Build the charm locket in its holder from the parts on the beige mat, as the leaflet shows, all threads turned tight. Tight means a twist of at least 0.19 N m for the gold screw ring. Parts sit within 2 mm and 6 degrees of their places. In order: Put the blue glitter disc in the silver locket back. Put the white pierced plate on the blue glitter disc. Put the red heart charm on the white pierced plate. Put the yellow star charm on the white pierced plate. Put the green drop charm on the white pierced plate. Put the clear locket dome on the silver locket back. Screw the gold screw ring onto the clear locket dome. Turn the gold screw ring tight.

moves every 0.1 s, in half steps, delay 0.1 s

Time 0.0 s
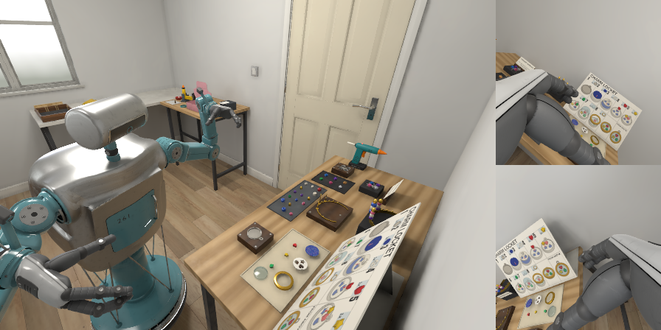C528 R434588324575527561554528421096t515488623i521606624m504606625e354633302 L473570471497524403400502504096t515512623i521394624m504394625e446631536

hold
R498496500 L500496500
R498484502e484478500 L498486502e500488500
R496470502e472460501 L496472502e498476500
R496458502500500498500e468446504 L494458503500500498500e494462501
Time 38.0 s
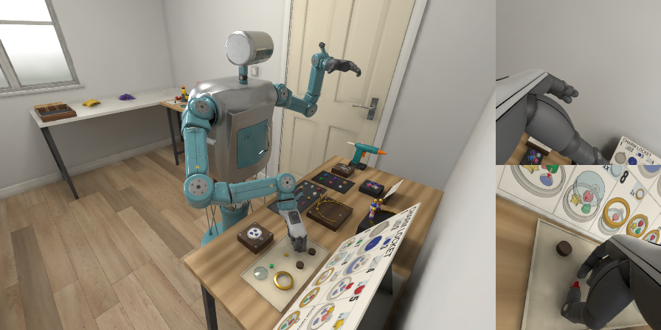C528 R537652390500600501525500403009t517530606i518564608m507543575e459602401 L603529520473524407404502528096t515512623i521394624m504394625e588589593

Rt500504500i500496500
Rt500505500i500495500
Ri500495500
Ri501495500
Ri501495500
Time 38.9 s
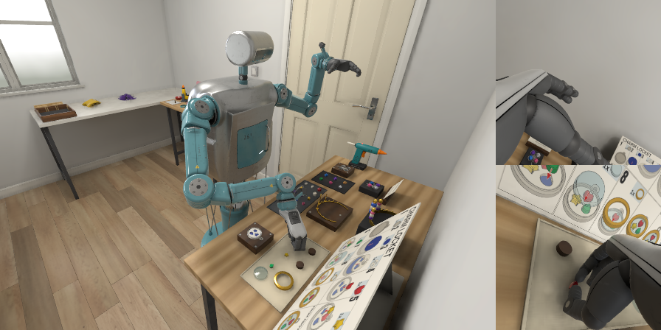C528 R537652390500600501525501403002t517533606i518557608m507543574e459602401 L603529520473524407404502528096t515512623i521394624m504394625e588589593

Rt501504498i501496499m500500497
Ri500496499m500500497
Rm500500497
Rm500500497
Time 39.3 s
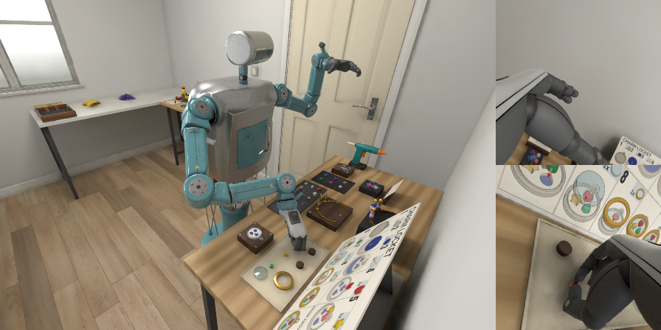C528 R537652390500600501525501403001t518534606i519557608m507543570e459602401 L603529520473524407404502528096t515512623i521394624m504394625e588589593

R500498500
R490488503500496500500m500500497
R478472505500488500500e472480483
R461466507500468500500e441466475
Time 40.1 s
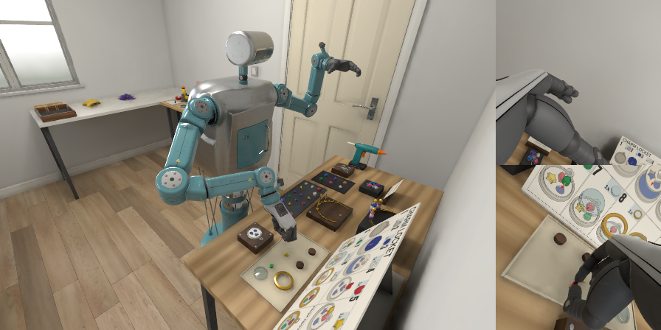C528 R526644393500600500562500421002t518534606i518557608m507544565e442593396 L603529520473524407404502528096t515512623i521394624m504394625e588589593

R437486514500418500500
R443490513502424500500
R449494510502430500500
R459498507502440498500
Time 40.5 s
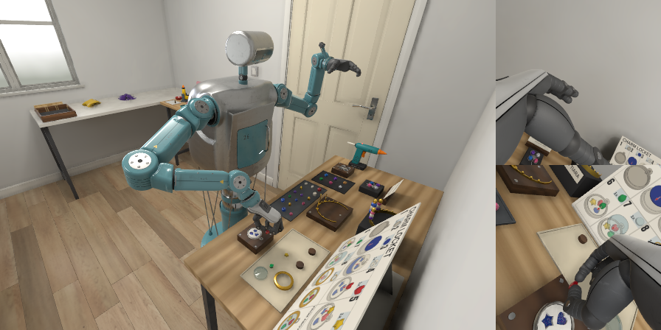C528 R513642396499600500594500466002t518534606i518557608m507544564e421579396 L603529520473524407404502528096t515512623i521394624m504394625e588589593

R466500504500450498500
R474504503500464500500
R480508502500476500500
R490508501500488500500
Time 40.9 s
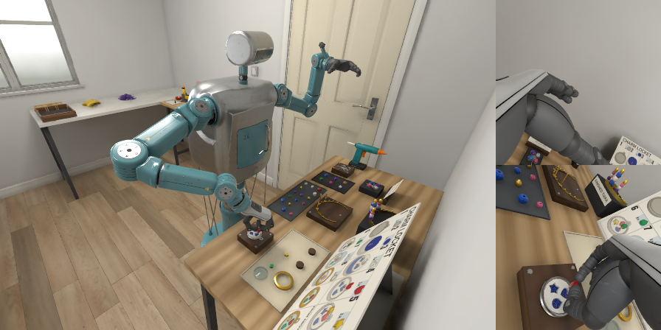C528 R506642397500600500600500498002t518534606i518557608m507544564e414572398 L603529520473524407404502528096t515512623i521394624m504394625e588589593

hold
hold
hold
R498504500502496502500
R498508500502494502500
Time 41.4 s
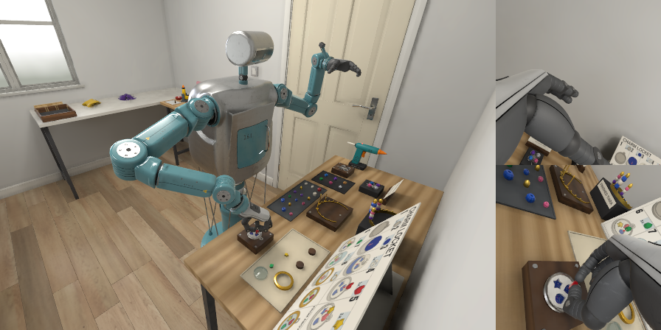C528 R506643397501600500600500501002t518534606i518557608m507544564e413572398 L603529520473524407404502528096t515512623i521394624m504394625e588589593

R500510500
R500510500500498500500
R500508500
R500506500
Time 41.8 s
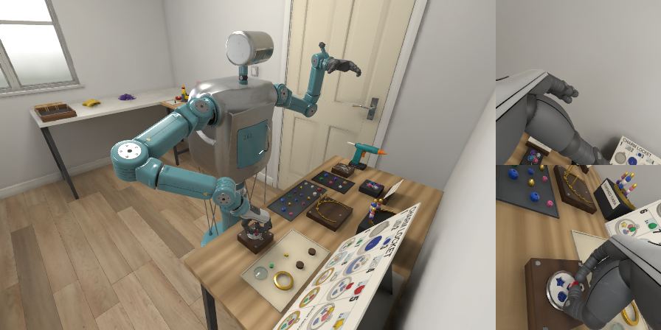C528 R505645397500600500600500504002t518534606i518557608m507544564e414573398 L603529520473524407404502528096t515512623i521394624m504394625e588589594

R500504500
hold
R500502500
hold
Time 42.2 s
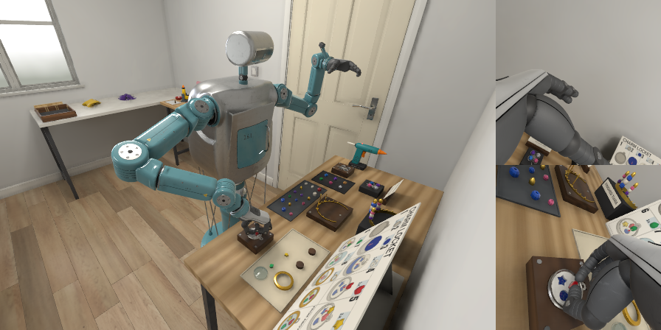C528 R505646397500600500600500504002t518534606i518557608m507544564e414573398 L603529520473524407404502528096t515512623i521394624m504394625e588589594

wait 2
Rt500502499i500498499
Rt499500500i500499500
Rt500499500i500501500
Rt500498500i500502500
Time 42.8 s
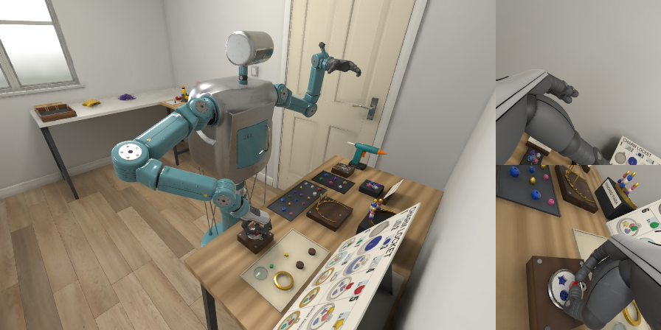C528 R505646397500600500600500504002t517534607i518557609m507544564e414573398 L603529520473524407404502528096t515512623i521394624m504394625e588589593

Rt501497500i500503500
Rt500496501i499506500m500499504
Rt500498500m500500506
Rm500500506
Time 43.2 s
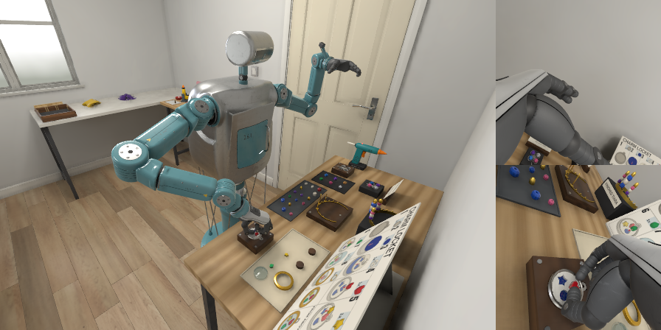C528 R505646397500600500600500504007t518530607i518561608m507544566e414573398 L603529520473524407404502528096t515512623i521394624m504394625e588589593

Rm499500506
hold
R500496500i500500499
R500488500
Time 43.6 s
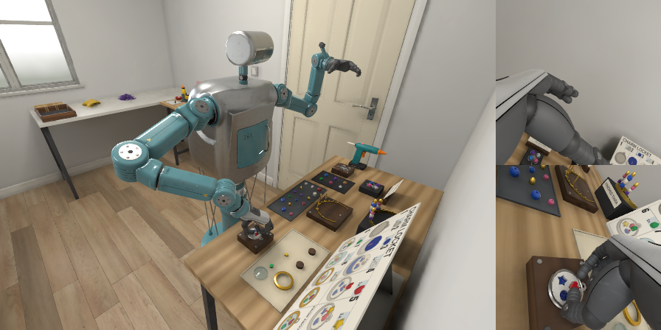C528 R505646397500600500600500504009t517530607i518564608m506543573e414573398 L603529520473524407404502528096t515512623i521394624m504394625e588589593

R500480496m500500501
R499474492
R501476490
R501486494
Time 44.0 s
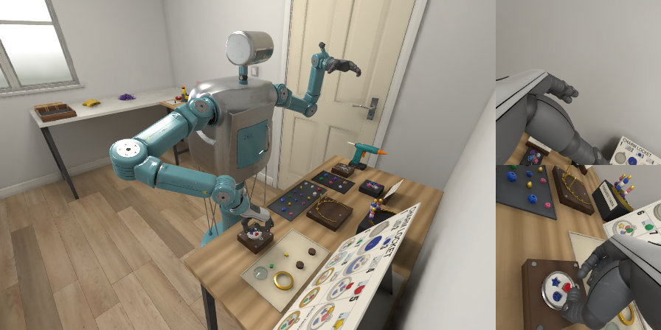C528 R505641396500600500600500504009t517530606i518564608m506543574e413572398 L603529520473524407404502528096t515512623i521394624m504394625e588589593

hold
hold
R513492488500492500500
R531486476500484500500
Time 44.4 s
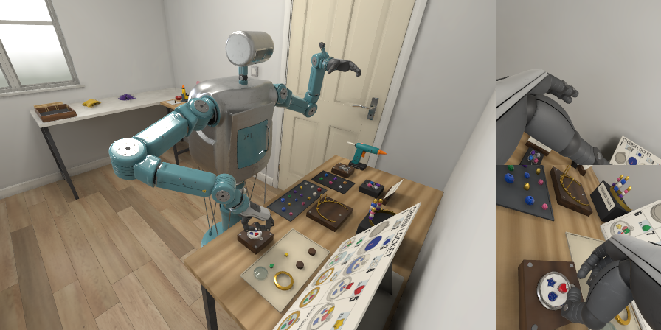C528 R506640395500600500600500505009t517530606i518564608m506543574e413571398 L603529520473524407404502528096t515512623i521394624m504394625e588589593

R553494459500474500500
R570508449498468500500e581536472
R574520447498464500500e595536472
R569524451500466500500
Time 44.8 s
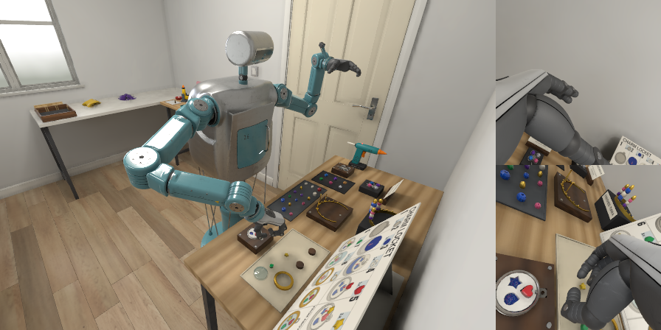C528 R517640387500600500597500524009t517530606i518564608m506543574e424576394 L603529520473524407404502528096t515512623i521394624m504394625e588589593

R557526459500472500500
R544526466498478498500
R530524478498484498500
R516522486
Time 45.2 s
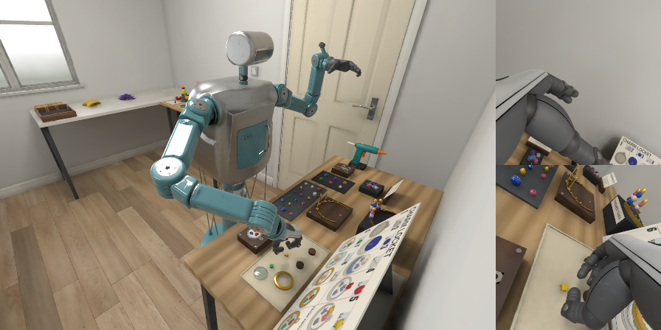C528 R528645379500600500591500542009t517530606i518564608m506543574e442583391 L603529520473524407404502528096t515512623i521394624m504394625e588588594

R507514493498498500500
hold
R500500500
R500500500500500500500
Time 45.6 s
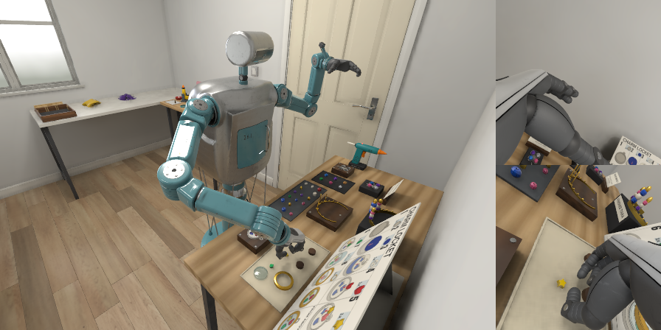C528 R530648378500600500590500544009t517530606i518564608m506543574e446585391 L603529520473524407404502528096t515512623i521394624m504394625e588588594

R500500500
hold
R500504504
R499512506
R499518508500502500500
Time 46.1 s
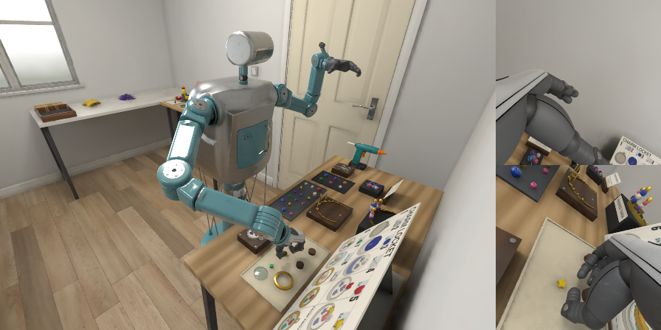C528 R530648378500600500590500544009t517530606i518564608m506543574e446585391 L603529520473524407404502528096t515512623i521394624m504394625e588589594

R499518504
R500516502
R500512500
hold
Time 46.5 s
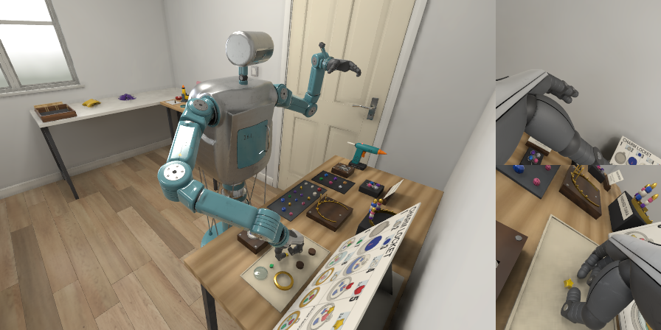C528 R530651379500600500590500543009t517530606i518564608m506543574e446586392 L603529520473524407404502528096t515512623i521394624m504394625e588589594

R500502500
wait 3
Rt500505500i500495500
hold
Ri501495500
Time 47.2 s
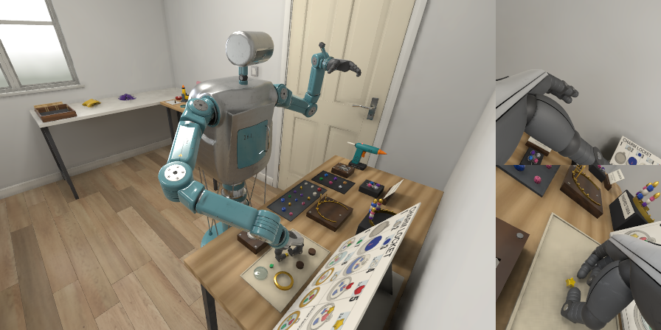C528 R530652379500600500590500544008t517530606i518564608m506543574e446587392 L603529520473524407404502528096t515512623i521394624m504394625e588589594

Rt500502500i501495500
Ri501495500
Rt500501500i500495500
Rt500502500i500495500
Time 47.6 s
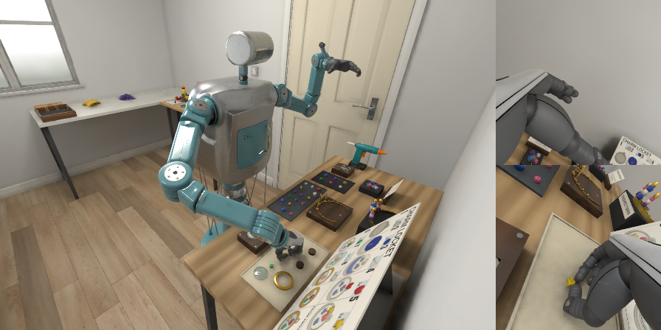C528 R530652379500600500590500544000t517535607i519557608m506543574e446587392 L603529520473524407404502528096t515512623i521394624m504394625e588589594

Rt500503500i500496500
Rt500499500i500499500
Rt501501498i501498498m500500499
Rt501503497i501496497m500500497
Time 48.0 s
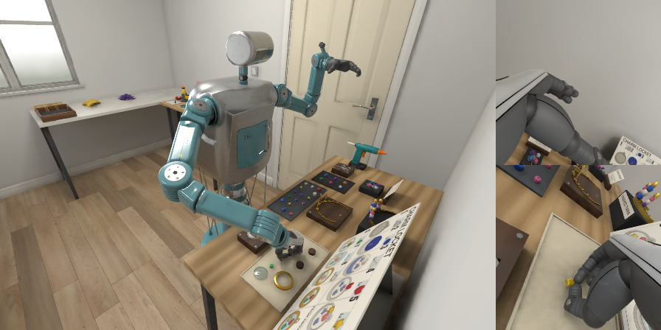C528 R530652379500600500590500544000t517536607i519554609m506543574e446587392 L603529520473524407404502528096t515512623i521394624m504394625e588589594

hold
Rm500500497
Rm500500497
Rm500500497
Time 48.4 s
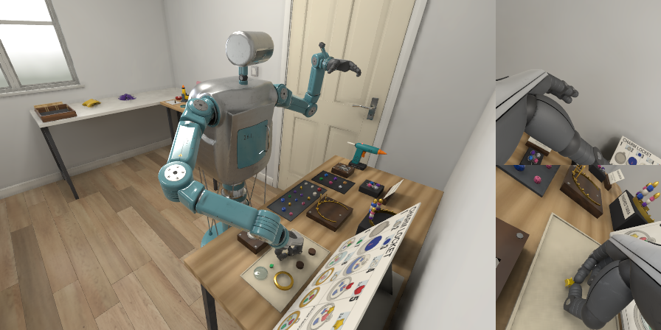C528 R530652379500600500590500544000t518535606i519554608m506543571e446587392 L603529520473524407404502528096t515512623i521394624m504394625e588589594

Rm500500497
hold
R498498502m500500497
R489482509500502500500
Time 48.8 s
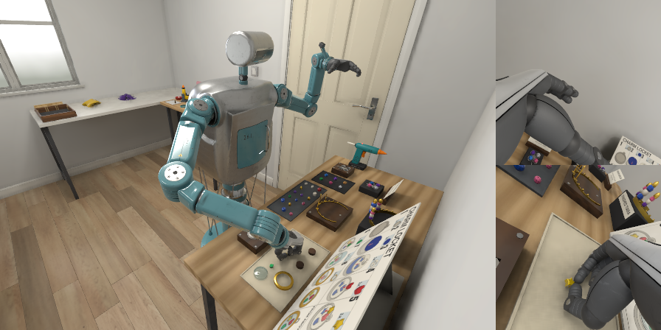C528 R530652379500600500590500544000t518535606i519554608m506543567e446587392 L603529520473524407404502528096t515512623i521394624m504394625e588589594

R476466519500504500500
R454458536500514500500t500504499m500501499
R434462552502522500500
R425468562502528500500
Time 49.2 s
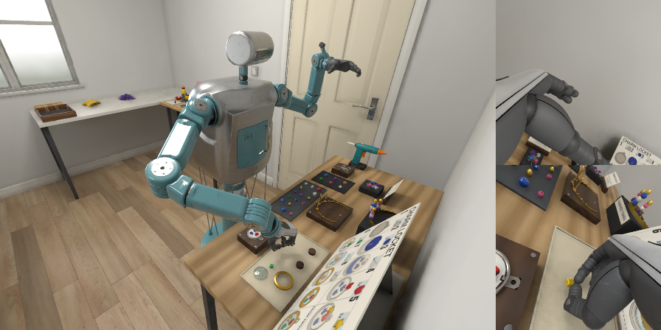C528 R523646384500600499593500537000t518535606i519554608m506544565e438583392 L603529520473524407404502528096t515512623i521394624m504394625e588589594

R429476561502528500500
R440486554502524500500
R451496544502520500500
R463504531502516500500
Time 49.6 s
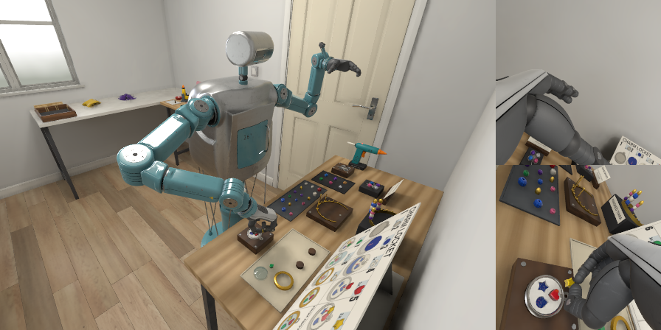C528 R509641396500600500598500520000t518536607i519554608m506544565e419575396 L603529520473524407404502528096t515512623i521394624m504394625e588589594

R476510519
R489508509500504502500
hold
hold
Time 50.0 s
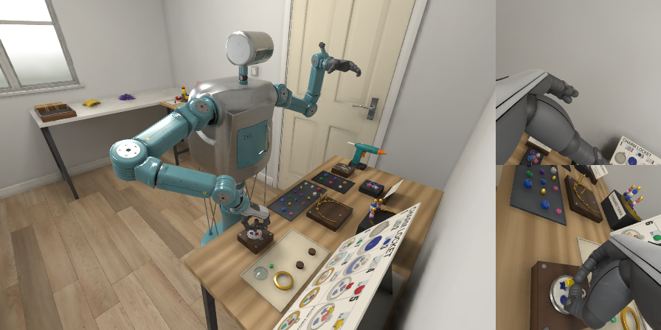C528 R505643399500600500599500513000t518536607i519554608m506544565e413572398 L603529520473524407404502528096t515512623i521394624m504394625e588589594

R500500500
hold
R500504500502504500500
R498506500502510500500
R498508500500510498500
R498508500
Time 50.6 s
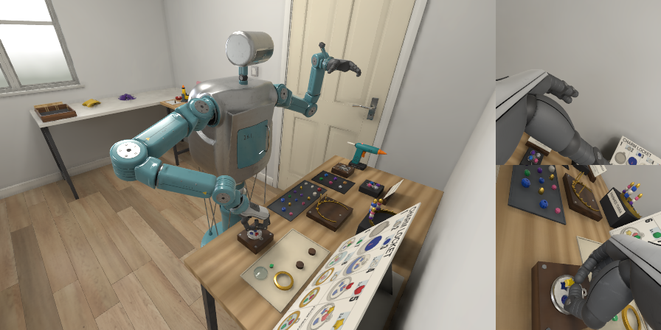C528 R505643399500600501599500510000t518536607i519554608m506544565e413572398 L603529520473524407404502528096t515512623i521394624m504394625e588589594

R500508500
R500508500
R500506500
R500504500
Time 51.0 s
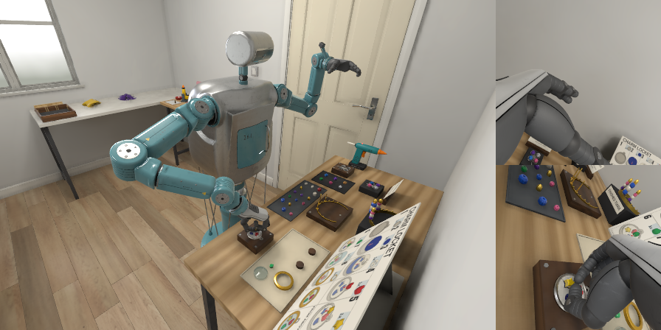C528 R505645399501600500600499508000t518536607i519554608m506544565e413573398 L603529520473524407404502528096t515512623i521394624m504394625e588589594

hold
hold
hold
Rt500502499i500498499
Rt501500500i500499500
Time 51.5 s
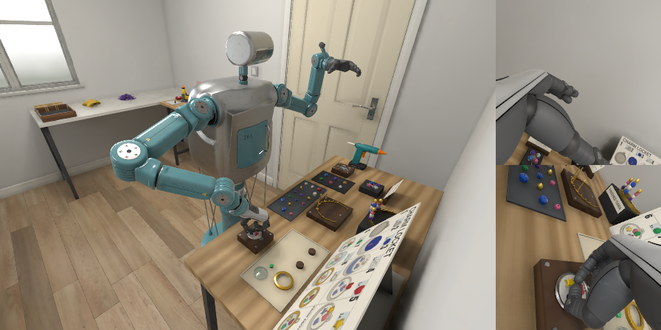C528 R505645399501600500600499508000t518536607i519554608m506544565e413573398 L603529520473524407404502528096t515512623i521394624m504394625e588589594

Rt500499500i500501500
Rt500498500i500502500
Rt500497500i500503500
Rt500493501i499509500m500500502
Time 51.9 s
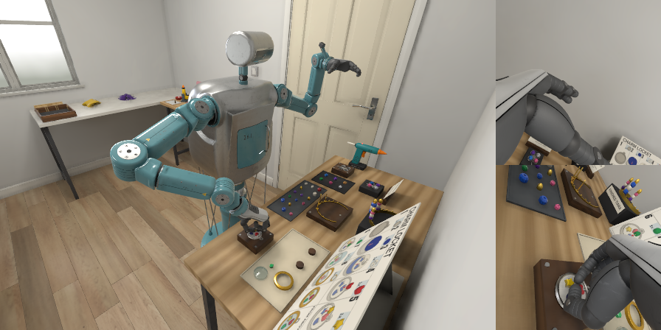C528 R505645399501600500600499508000t518534607i519555608m506544565e413573398 L603529520473524407404502528096t515512623i521394624m504394625e588589594

Rt500495501i499509500m500500506
Rt500498500m500500506
Rm500500506
Rm500499504
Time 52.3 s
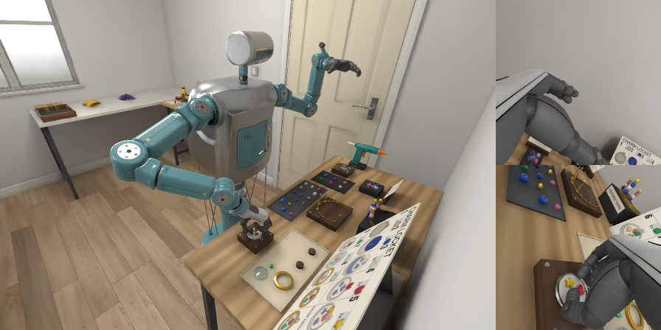C528 R505645399501600500600499508009t518530607i518564608m506544570e413573398 L603529520473524407404502528096t515512623i521394624m504394625e588589594

R500496500
R500488500m500500502
R501480496
R501474490
